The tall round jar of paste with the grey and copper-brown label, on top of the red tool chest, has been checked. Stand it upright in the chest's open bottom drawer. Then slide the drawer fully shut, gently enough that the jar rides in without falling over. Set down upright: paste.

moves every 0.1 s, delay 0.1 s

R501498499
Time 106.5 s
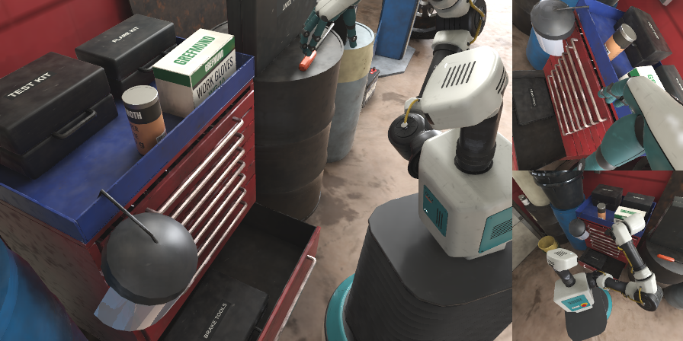C544 R541607466500600500404500471096t515488623i521606624m504606625r487607622l472604602e627603493

R495499500498501502500
R485501503495502504500
R470503506491504507500
R458505509488505509500
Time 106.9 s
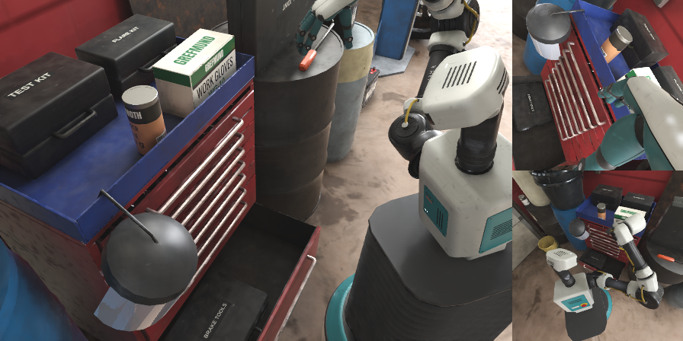C544 R535608467495600494404494474096t515488623i521606624m504606625r487607622l472604602e622607499

R451505508487506510500
R449505507487507510500
R452503504488508509500
R455502502489508508500
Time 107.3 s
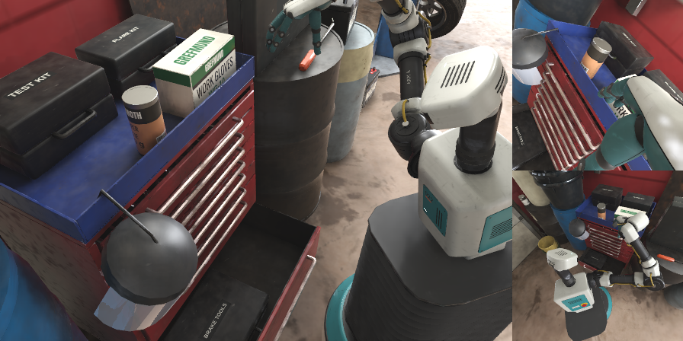C544 R515610470482596477404478485096t515488623i521606624m504606625r487607622l472604602e598625514

R457501501491508508500
R456501501491508508500e420552499
R453500499491509508500e424547490
R455500499492509506500e441535486
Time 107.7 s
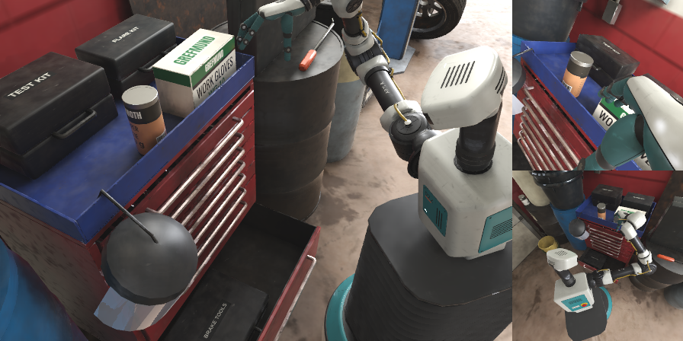C544 R497612470470589467405467499096t515488623i521606624m504606625r487607622l472604602e570644515

R460499498493509505500e444531480
R462498498493509505500e439532470
R459498496492510505500e434533460
R457499495492511504500e438528453
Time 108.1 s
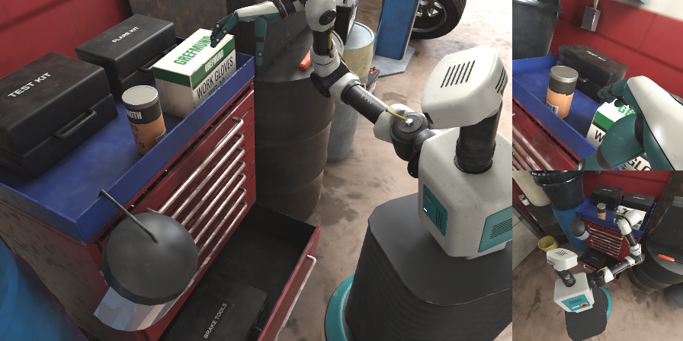C544 R481612470459583462409462514096t515488623i521606624m504606625r487607622l472604602e547656504

R459499493492512503500
R462498493492513503500
R464497492492513502500
R465497491493514501500
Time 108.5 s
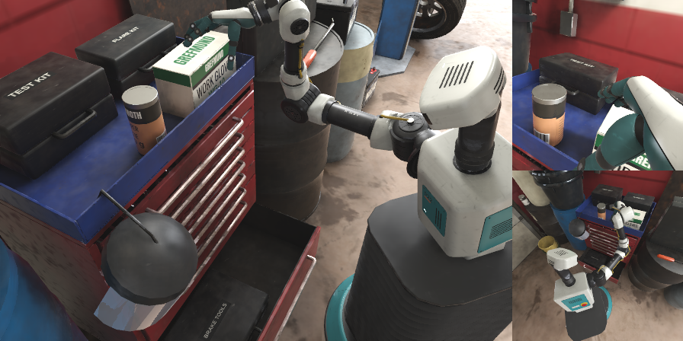C544 R464611467450577460414461533096t515488623i521606624m504606625r487607622l472604602e526662483

R467496490493514499500
R469496488493515498500
R471494487493515497500
R474494485493516495500
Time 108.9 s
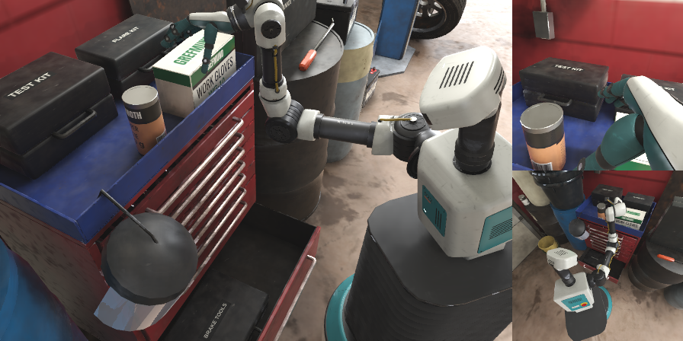C544 R451610463445574462421468552096t515488623i521606624m504606625r487607622l472604602e515660460

R477493484493517493500
R482492483493517492500
R485492483493517491500
R490492483493516490500
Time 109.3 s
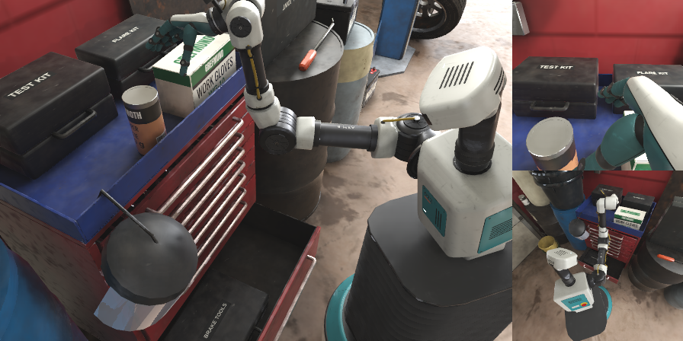C544 R443608457445576466432482571096t515488623i521606624m504606625r487607622l472604602e511650441

R493493483493515489500
R497493484494513490500
R500494487496511491500
R502496491497508494500
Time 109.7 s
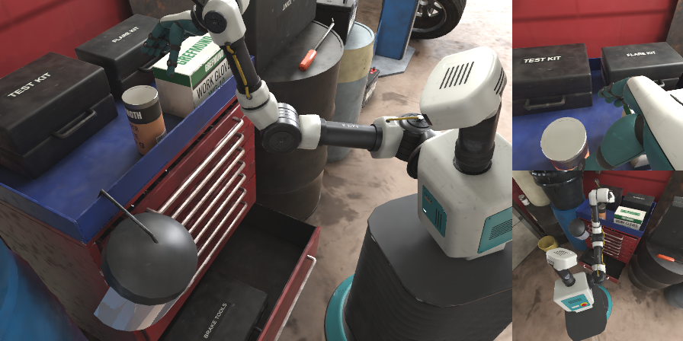C544 R441606451450581469445497583096t515488623i521606624m504606625r487607622l472604602e512640431

hold
hold
hold
hold
hold
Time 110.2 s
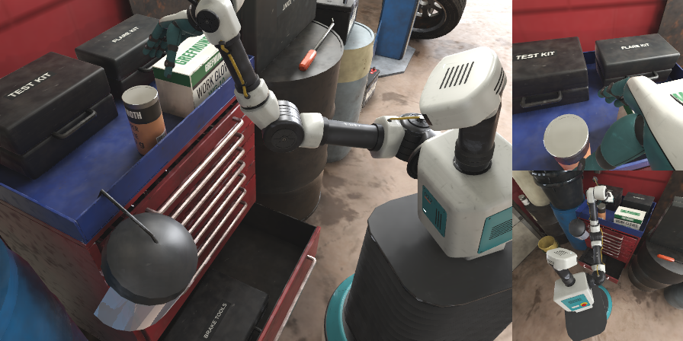C544 R441606450451581469448500585096t515488623i521606624m504606625r487607622l472604602e512638430

hold
R502497499
R503496498
hold
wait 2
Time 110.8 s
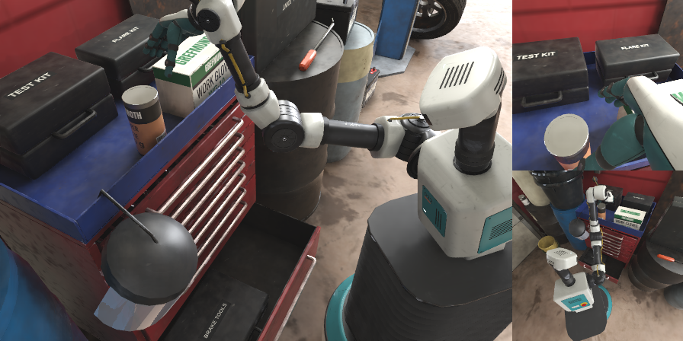C544 R442606450451581469448500585096t515488623i521606624m504606625r487607622l472604602e512638430

R495507496501500499500
R488517493502500497500
R482527489503500496500
R480530488503500496500
R483529489502500497500
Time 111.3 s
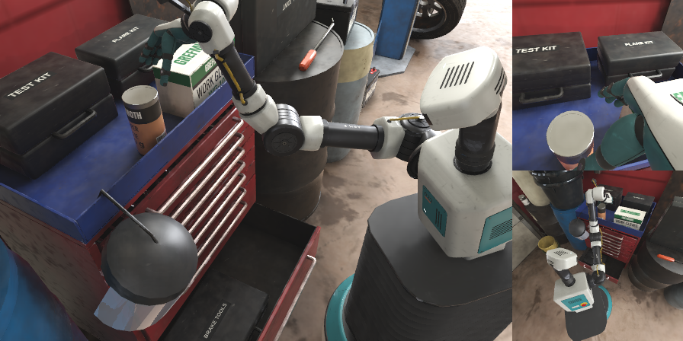C544 R436613447454584472447500585096t515488623i521606624m504606625r487607622l472604602e512642428

R487526491501500498500
R491524493
R491523493
R492522494
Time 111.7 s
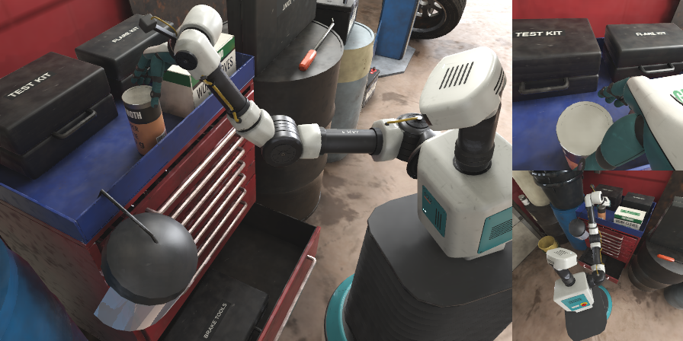C544 R431625444456586473447500585096t515488623i521606624m504606625r487607622l472604602e511649427

R494518494
R497510496
hold
hold
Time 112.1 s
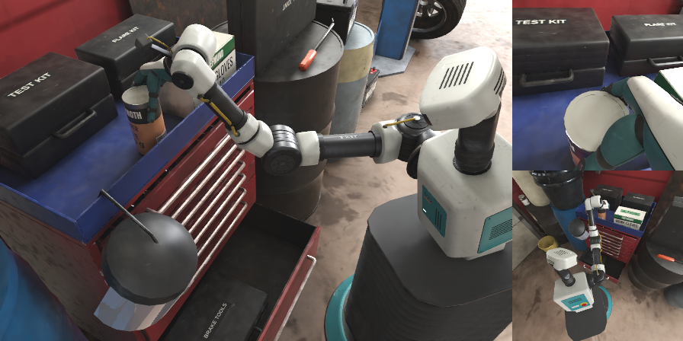C544 R428631443456586473447500585096t515488623i521606624m504606625r487607622l472604602e511653426

hold
Rt500505501m500495500r500495500l500497502
hold
Rm500495500r500495500l500497502
Rt500506500m500495500r500495500l500496502
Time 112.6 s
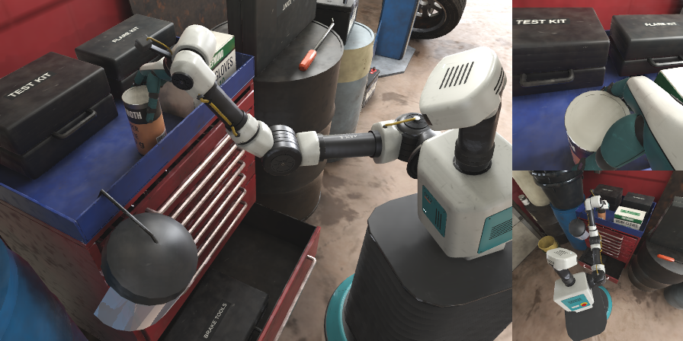C544 R428631443456586473447500585095t515493624i521606624m504601625r488601622l472601604e511653426

Rt500506500m500495500r500495500
Rt500506500m500495500r500495500l500497502
Rt500506500m500495500r500495500
Rt500506500m500495500r500495500l500498501
Rt500507500m500495500r500495500l500495502
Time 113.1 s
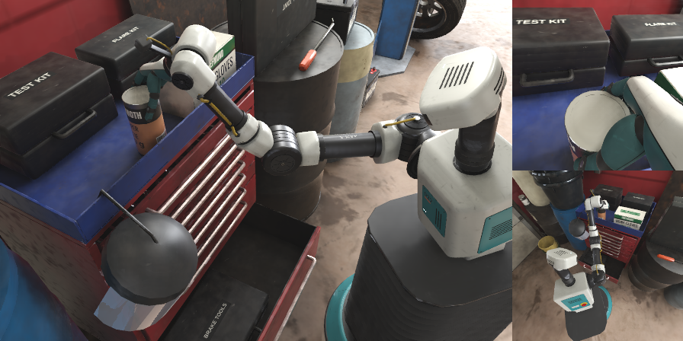C544 R428631443456586473447500585084t515501624i521606624m504595625r488595622l472597606e511653426

Rt500507500m500495500r500495500l500495502
Rt500503500i500499500m500499500r500502500l501500500
Rt500519500i500490503m500495500l500503499
Rt502537495i499481504m500490499
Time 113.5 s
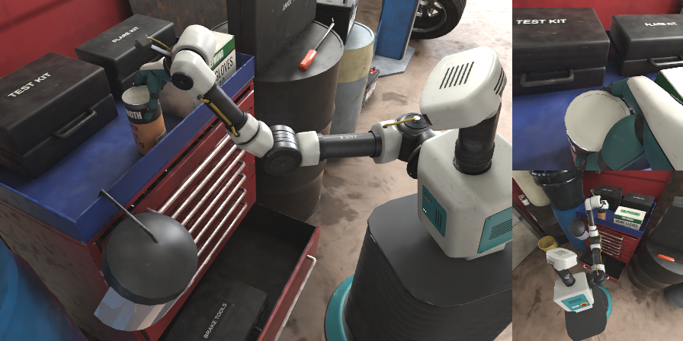C544 R428631442456586473447500585080t515504624i521605624m504593625r488592622l473592608e511653426

Rt503548489i499475504m500486499
Rt503547489i499479504m500485499
Rt503548487i500480503m501482498r500498500l500499501
R501498500501500500500
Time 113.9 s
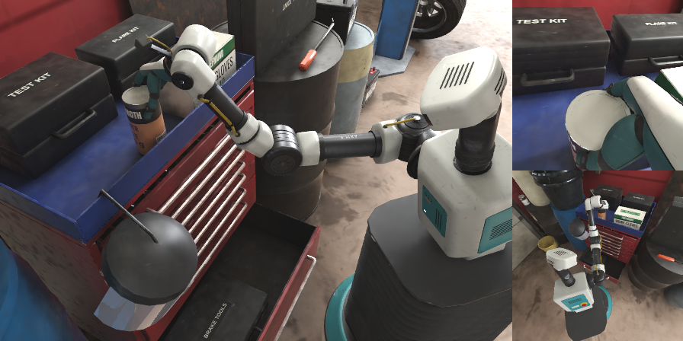C544 R428631442456586472447501585075t516506625i521600626m504592625r488594622l472595607e511653426

Rt503549487m501484498
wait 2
R502487500i499482502
R502474499
R504455495501501502500
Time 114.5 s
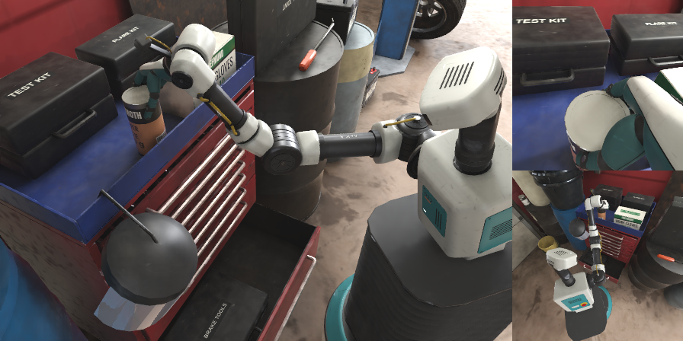C544 R428630443457586472447501585073t514506624i521596627m504592625r488592622l472593608e511649426

R510442489502503504500
R519440479503505506500i500485502m500482498
R528448470504506506500
R536463462505507506500
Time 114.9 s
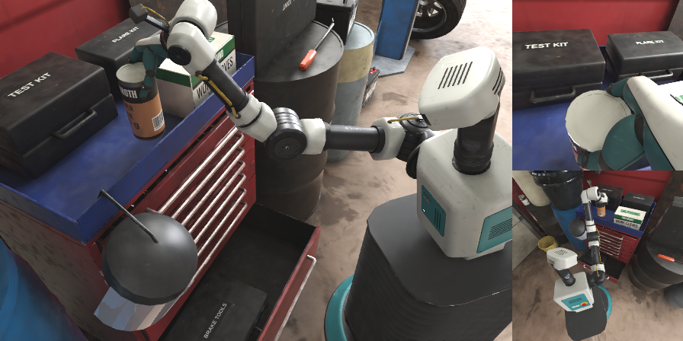C544 R432610438452584477451496587072t514507624i521596626m504593625r488592622l472593608e514635419

R542475459506508506500
R547491458507507507500
R551504460508506507500
R551521467507503506500
